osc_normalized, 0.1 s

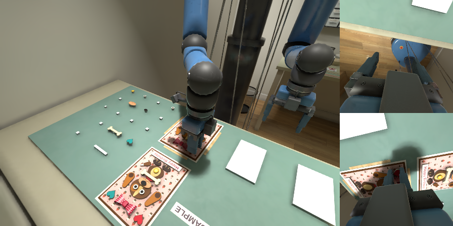R 515 -13 38, 0 0 -100, 99 -16 0, 20. L 283 217 54, 0 0 -100, -15 -99 0, 94. Base. Camera 866 81 423, -72 -37 -59, -47 89 1

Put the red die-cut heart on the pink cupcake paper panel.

[0.000, -0.003, -0.027, 0.000, 0.000, 0.000, 0.67, 0.000, 0.000, 0.000, 0.000, 0.000, 0.000, -1.00, 0.000, 0.000, 0.000]
